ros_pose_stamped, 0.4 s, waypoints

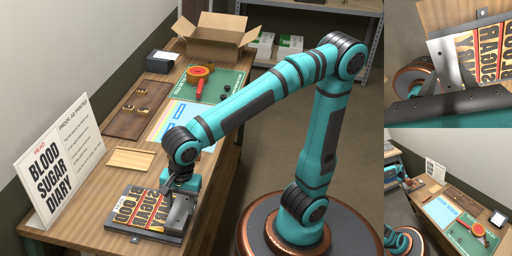R 554 191 65, 0 0 -100, 92 -40 0, 54. Camera 662 1046 942, -13 -81 -57, -99 14 2
pose: {position: {x: 0.5536, y: 0.1908, z: 0.0652}, orientation: {x: 0.836, y: 0.549, z: 0.000, w: 0.000}}
gripper: {position: 0.0537}

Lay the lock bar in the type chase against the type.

pose: {position: {x: 0.5536, y: 0.1904, z: 0.0570}, orientation: {x: 0.836, y: 0.549, z: 0.005, w: -0.003}}
gripper: {position: 0.0421}
